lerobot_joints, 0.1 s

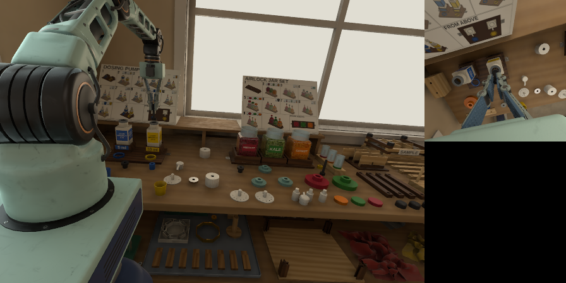R joints -10 53 -19 50 15 79 -5, 681 15 1095, -1 -1 -100, 0 -100 1, 8. Torso joints 443. Base. Camera -255 -218 1289, 94 -4 -35, -2 -100 8
{"j1.pos": -9.6, "j2.pos": 52.8, "j3.pos": -19.3, "j4.pos": 50.3, "j5.pos": 15.0, "j6.pos": 79.4, "j7.pos": -5.1, "grip.pos": 6, "t1.pos": 442.7, "forward.pos": 0.0, "left.pos": 0.0, "turn_left.pos": 0.0}

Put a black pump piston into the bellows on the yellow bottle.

{"j1.pos": -9.7, "j2.pos": 52.9, "j3.pos": -19.2, "j4.pos": 50.6, "j5.pos": 15.0, "j6.pos": 78.9, "j7.pos": -5.2, "grip.pos": 0, "t1.pos": 442.7, "forward.pos": -0.1, "left.pos": -0.2, "turn_left.pos": 0.0}
